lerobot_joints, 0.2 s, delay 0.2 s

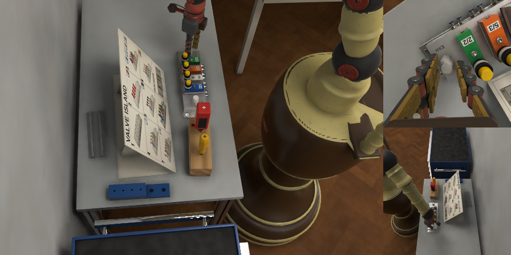R joints 39 19 41 92 0 28 169, 438 -330 88, 0 0 -100, 46 89 0, 27. Torso joints 313. Base. Camera 616 617 1280, -11 -45 -89, -99 10 7
{"j1.pos": 39.0, "j2.pos": 19.3, "j3.pos": 40.5, "j4.pos": 92.0, "j5.pos": -0.3, "j6.pos": 27.8, "j7.pos": 168.7, "grip.pos": 20, "t1.pos": 313.4, "forward.pos": 0.0, "left.pos": 0.0, "turn_left.pos": 0.0}

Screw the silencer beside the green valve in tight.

{"j1.pos": 39.0, "j2.pos": 17.3, "j3.pos": 39.6, "j4.pos": 93.1, "j5.pos": -0.2, "j6.pos": 29.6, "j7.pos": 168.7, "grip.pos": 20, "t1.pos": 313.4, "forward.pos": 0.0, "left.pos": 0.0, "turn_left.pos": 0.0}
